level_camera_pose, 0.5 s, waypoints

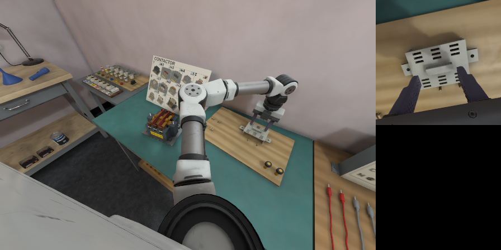R 363 468 434, 0 100 0, 78 0 -62, 61. Base. Head 20 47. Camera 551, 0 73 68, 100 0 0
R591617358500600500578500438061 B500500500 E500500

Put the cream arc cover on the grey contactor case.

R592620358500600500578500438061
